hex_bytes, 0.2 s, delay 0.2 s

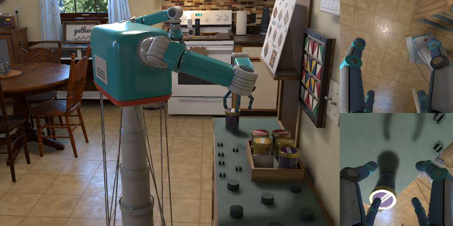R 295 537 1637, 0 100 0, -97 -1 23, 89, tips 0 -51 123, 51 0 123, 0 51 123, -52 0 123. L 25 368 2133, 0 100 0, 83 0 -55, 126, tips 0 73 123, 73 0 123, 0 -73 123, -73 0 123. Base. Camera 687, -1 32 95, 100 2 0

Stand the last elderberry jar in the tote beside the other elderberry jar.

6B385083F7F97F1792492800800800800800800800800800800800800800800800800800800000800800800800800800800800800800800800800800800
